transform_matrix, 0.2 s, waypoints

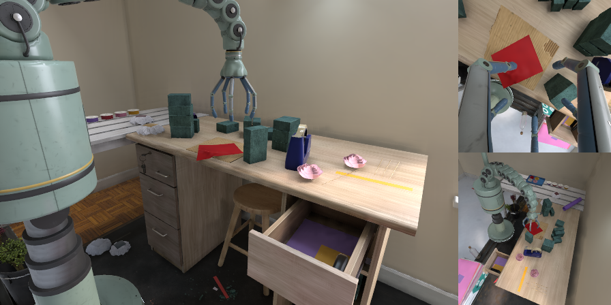R 607 -207 330, 2 -1 -100, -40 -91 0, 128, tips 0 -70 191, 67 -22 191, 41 57 191, -41 57 191, -67 -22 191. Camera -151 -786 523, 74 58 -34, 62 -78 0
matrix: 0.914 -0.405 0.019 0.607 -0.404 -0.915 -0.011 -0.207 0.022 0.002 -1.000 0.330; gripper: 0.128; thumb: 0.000 -0.070 0.191; index: 0.067 -0.022 0.191; middle: 0.041 0.057 0.191; ring: -0.041 0.057 0.191; little: -0.067 -0.022 0.191

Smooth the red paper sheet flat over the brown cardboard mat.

matrix: 0.915 -0.404 -0.002 0.606 -0.404 -0.915 -0.002 -0.167 -0.001 0.003 -1.000 0.308; gripper: 0.117; thumb: 0.000 -0.063 0.191; index: 0.059 -0.019 0.191; middle: 0.036 0.050 0.191; ring: -0.036 0.050 0.191; little: -0.058 -0.019 0.191
